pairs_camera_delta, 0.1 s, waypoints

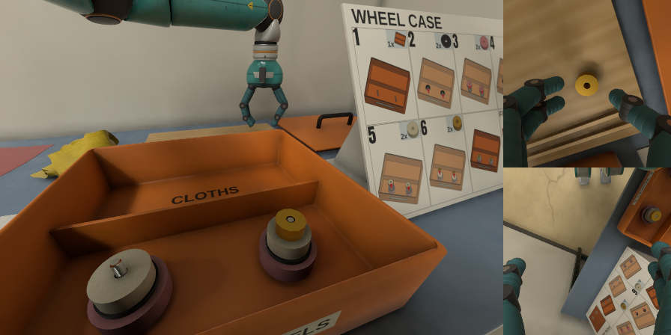R 189 -114 -87, 0 87 50, -71 -35 61, 126, tips 0 -75 146, 12 74 147, -12 74 147. L 32 -130 517, 0 87 50, 98 9 -16, 46, tips 0 32 145, 12 -32 146, -12 -31 146. Base. Head 45 30. Camera 201, 0 -87 -50

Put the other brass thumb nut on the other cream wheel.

R: position x=+0 y=+0 z=+0 rotation rx=+0.1 ry=+0.0 rz=+0.0 | L: position x=+2 y=+20 z=+9 grip=-1 thumb thumb_x=+0 thumb_y=+0 thumb_z=+0 index index_x=+0 index_y=-1 index_z=+0 middle middle_x=+0 middle_y=+0 middle_z=+0 | base forward=+0 left=+0 turn_left=+0.0 | head pan=+0.0 tilt=-0.3
